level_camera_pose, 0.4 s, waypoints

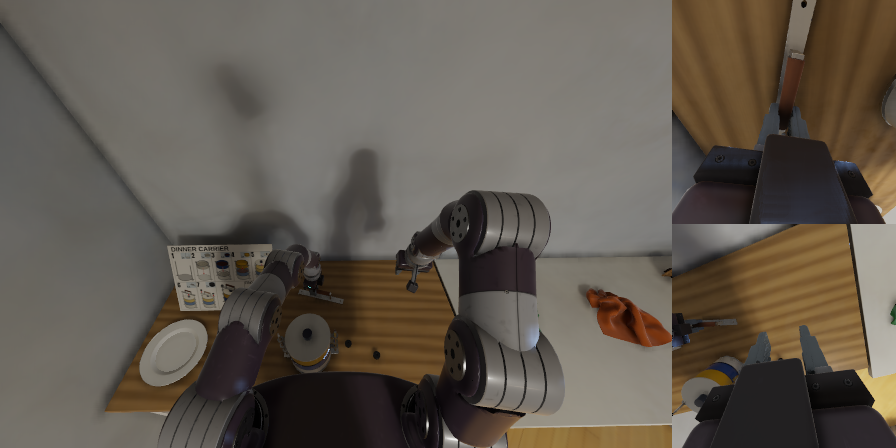R 236 642 435, 4 95 30, 99 0 -12, 44. L -98 909 512, -1 100 -1, -25 -1 -97, 17. Base. Camera 956, 0 70 72, 100 0 0
R559661359504595530599500488044 L475727378499600499475499403017 B500500500

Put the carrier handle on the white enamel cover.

L464691376500600499492499400000
